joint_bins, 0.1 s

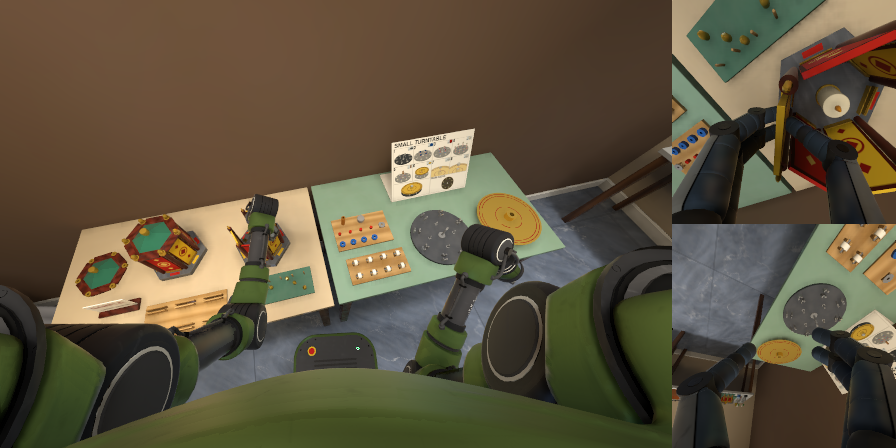R joints 28 -15 139 -47 -106 -85, 315 -453 1160, 30 -30 -91, 70 71 0, 61, tips 0 -40 145, 12 38 147, -12 38 147. L joints -3 10 85 -31 -80 -114, 548 239 973, -5 -10 -99, 48 87 -11, 1, tips 0 9 145, 12 -10 146, -12 -9 147. Torso joints 834. Base. Head -3 60. Camera 100 -4 1823, 50 -3 -87, -5 -100 0

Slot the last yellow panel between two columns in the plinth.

128 128 128 128 128 128 124 128 128 128 128 128 128 128 128 128 128 128 125 128 130 130 0 128 128 128 128 128 128 128 128 128 128 128 128 128 128 128
